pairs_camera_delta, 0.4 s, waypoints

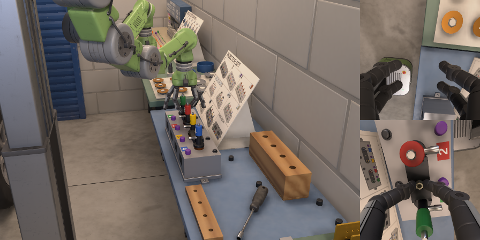R 18 -47 1466, 2 91 41, -100 4 -6, 6, tips 17 -11 148, 18 11 149, -18 73 147, -18 -74 147. L -143 -220 1694, 2 91 40, 96 -13 24, 55, tips 18 36 147, 18 -36 146, -18 -36 147, -18 37 146. Base. Camera 682, -2 -91 -41

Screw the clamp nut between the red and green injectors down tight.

R: position x=+13 y=+2 z=-4 rotation rx=+1.0 ry=+42.0 rz=+18.6 grip=-3 thumb thumb_x=+2 thumb_y=+4 thumb_z=-3 index index_x=+0 index_y=+2 index_z=-2 middle middle_x=+0 middle_y=+0 middle_z=+0 ring ring_x=+0 ring_y=+0 ring_z=+0 | L: position x=+0 y=+0 z=+0 grip=-1 thumb thumb_x=+0 thumb_y=+0 thumb_z=-1 index index_x=+0 index_y=+0 index_z=+0 middle middle_x=+0 middle_y=+0 middle_z=+0 ring ring_x=+0 ring_y=+0 ring_z=+0 | base forward=+0 left=+0 turn_left=+0.0
